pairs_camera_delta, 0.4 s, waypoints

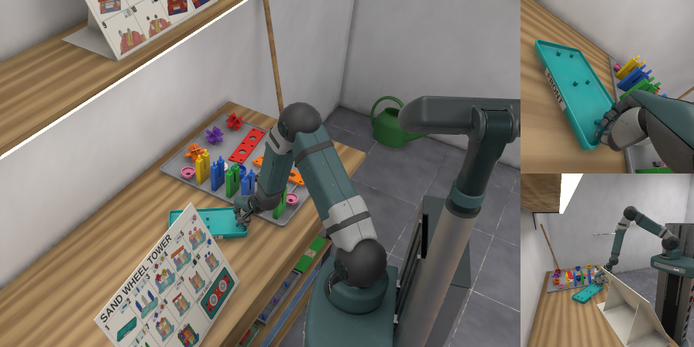R -55 159 1788, -4 74 67, -49 -60 64, 10, tips 19 38 123, 21 60 125, 4 64 126. Base. Camera 1332, 3 -75 -66

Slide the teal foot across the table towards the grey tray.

position x=+45 y=+36 z=-35 rotation rx=-0.6 ry=+1.2 rz=+0.4 grip=+5 thumb thumb_x=-11 thumb_y=-11 thumb_z=+2 index index_x=+0 index_y=+0 index_z=+0 middle middle_x=+0 middle_y=-12 middle_z=-4 | base forward=+0 left=+0 turn_left=+0.0
